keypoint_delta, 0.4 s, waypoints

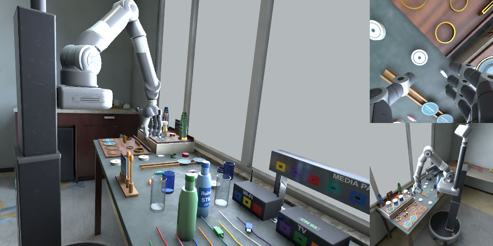R -184 272 1225, 1 100 3, 35 -3 94, 65, tips 0 -45 176, 30 43 178, 0 43 178, -30 43 178. Base. Camera 421, 1 15 99, 100 -8 0

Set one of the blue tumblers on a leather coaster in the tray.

R627498424518501500480501501t500500500i500500500m500500500r500500500 B500500500
